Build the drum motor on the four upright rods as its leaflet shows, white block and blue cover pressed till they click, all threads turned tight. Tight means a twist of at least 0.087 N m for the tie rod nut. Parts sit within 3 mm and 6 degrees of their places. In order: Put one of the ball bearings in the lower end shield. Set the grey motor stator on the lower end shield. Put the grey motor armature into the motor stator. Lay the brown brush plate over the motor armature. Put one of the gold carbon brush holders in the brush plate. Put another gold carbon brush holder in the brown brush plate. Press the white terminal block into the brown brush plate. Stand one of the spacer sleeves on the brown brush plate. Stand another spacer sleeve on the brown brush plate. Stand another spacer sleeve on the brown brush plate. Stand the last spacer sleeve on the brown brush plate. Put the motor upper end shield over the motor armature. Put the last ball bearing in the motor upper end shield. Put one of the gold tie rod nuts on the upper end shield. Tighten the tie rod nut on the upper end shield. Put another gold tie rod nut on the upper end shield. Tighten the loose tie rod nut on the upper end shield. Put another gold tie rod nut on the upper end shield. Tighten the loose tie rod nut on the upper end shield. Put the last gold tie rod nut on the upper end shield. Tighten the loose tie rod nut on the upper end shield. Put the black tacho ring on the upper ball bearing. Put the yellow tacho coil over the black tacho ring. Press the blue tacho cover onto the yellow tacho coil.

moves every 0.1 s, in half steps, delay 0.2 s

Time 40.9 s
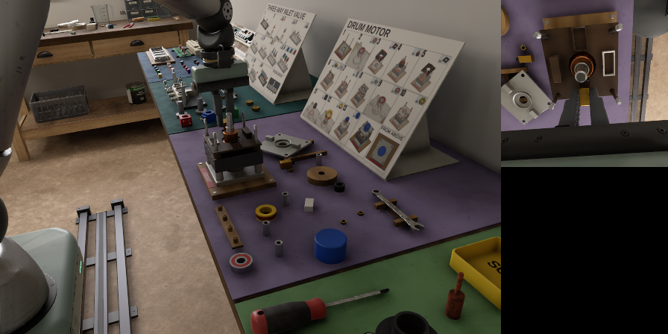C528 R481586461501600495405500469012e433494394

R500508500
hold
hold
R500502500500502500510
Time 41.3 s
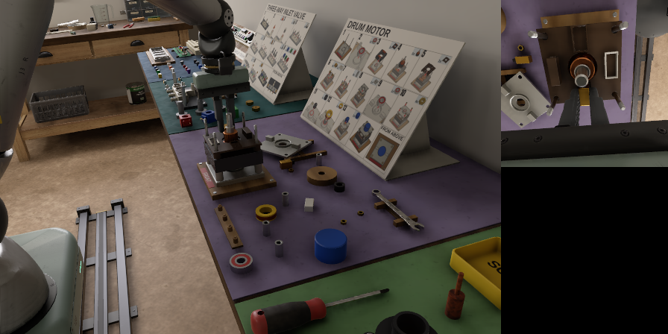C528 R481588461502600495405500469012e434494394

hold
hold
hold
hold
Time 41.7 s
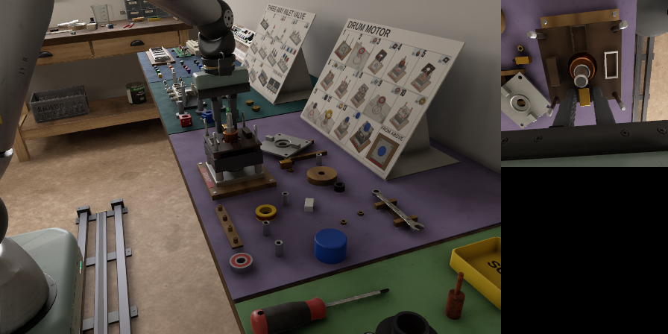C528 R481588461502600495405500470022e434494394

hold
R502470498500502500500
R506442499500510500500
R524432499502538500500
R546440499502568500506
R561470497502588500500
